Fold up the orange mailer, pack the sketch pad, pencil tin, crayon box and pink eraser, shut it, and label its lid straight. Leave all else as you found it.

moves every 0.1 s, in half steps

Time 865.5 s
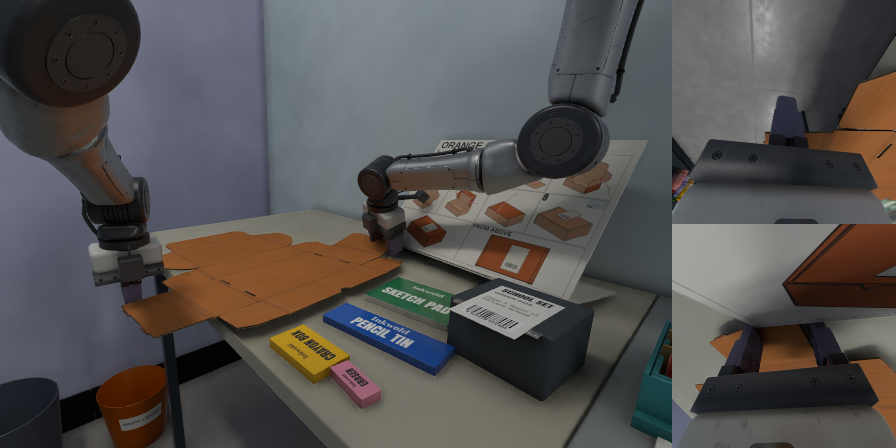C513 R530559447516592536550524417061e582498377 L416567381495600505579500561000e447477316

hold
hold
hold
hold
hold
hold
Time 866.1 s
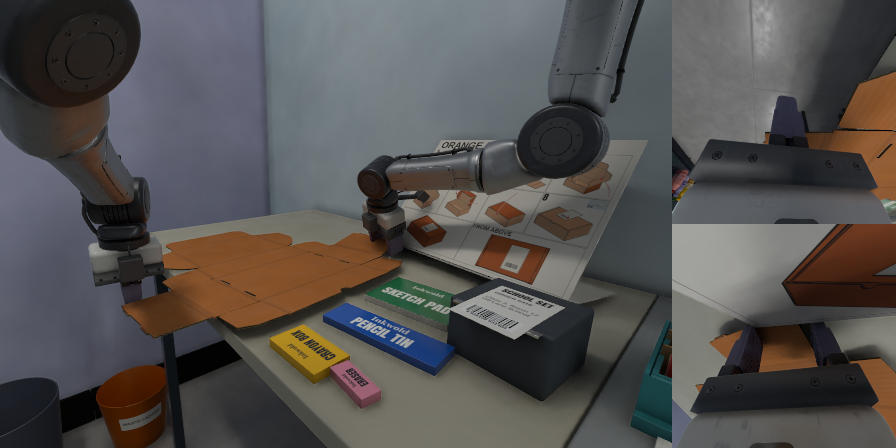C513 R530559447516592536550524417061e582498377 L416567381495600505579500561000e447477316

hold
hold
hold
hold
hold
hold
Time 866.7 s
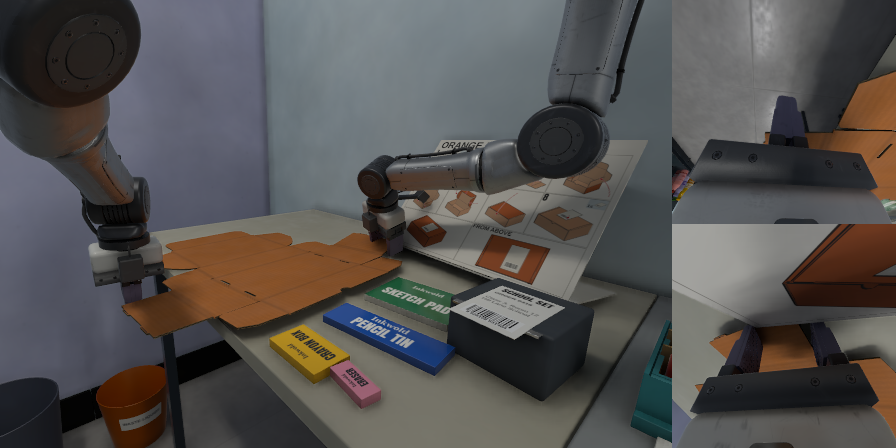C513 R530559447516592536550524417061e582498377 L416567381495600505579500561000e447477316

hold
hold
hold
hold
hold
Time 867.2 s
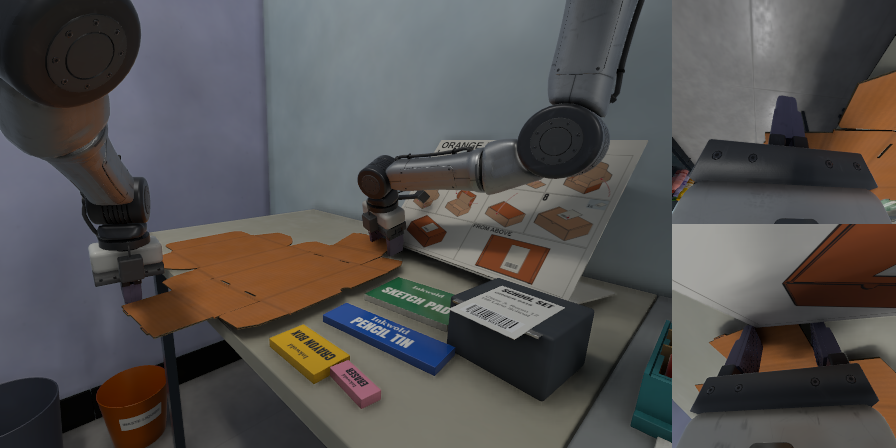C513 R530559447516592536550524417061e582498377 L416567381495600505579500561000e447477316

hold
hold
hold
hold
hold
hold
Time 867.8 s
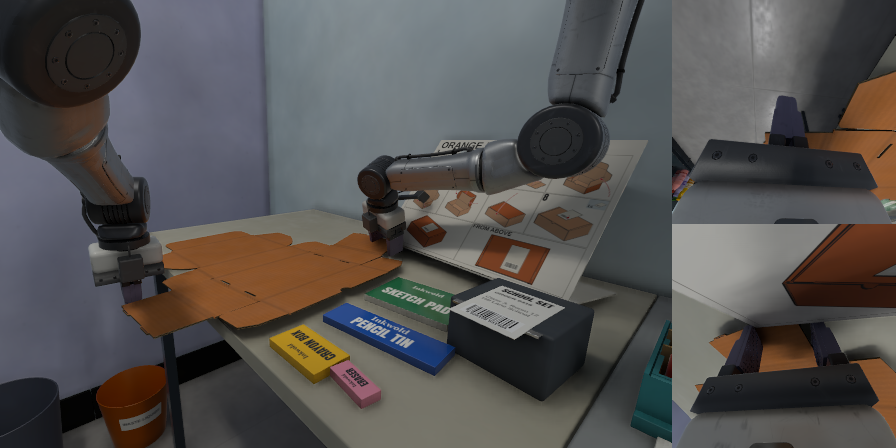C513 R530559447516592536550524417061e582498377 L416567381495600505579500561000e447477316

hold
hold
hold
hold
hold
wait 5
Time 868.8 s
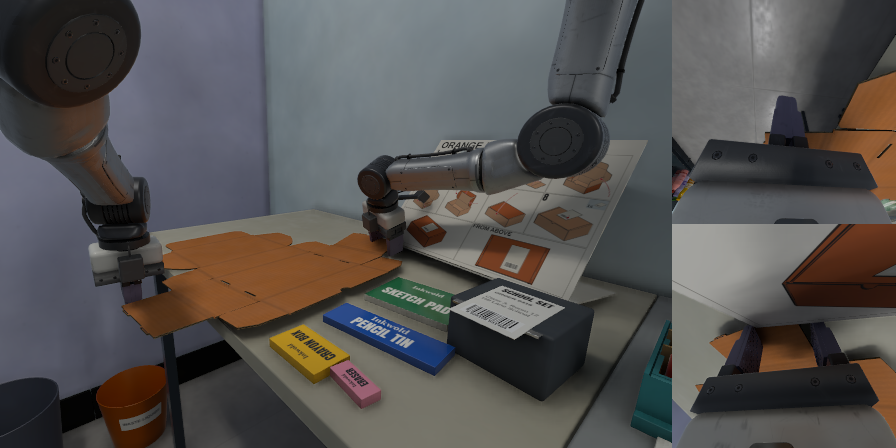C513 R530559447516592536550524417061e582498377 L416567381495600505579500561000e447477316

hold
hold
hold
hold
hold
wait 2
